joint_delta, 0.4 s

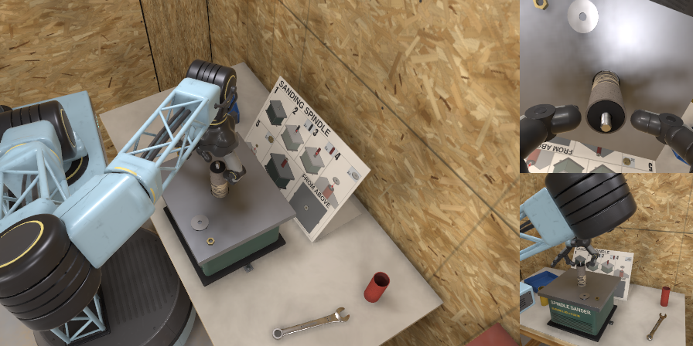R joints 90 66 103 138 -64 81 -64, 428 -137 303, -1 0 -100, -39 92 0, 50, tips 0 -38 159, 30 124 157, 0 35 161, -30 125 157. Torso joints 506. Camera 265 -768 1183, 23 53 -81, 93 -37 2

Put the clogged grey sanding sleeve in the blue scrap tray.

R498507476511475483505501t500500500i500500500m500500500r500500500
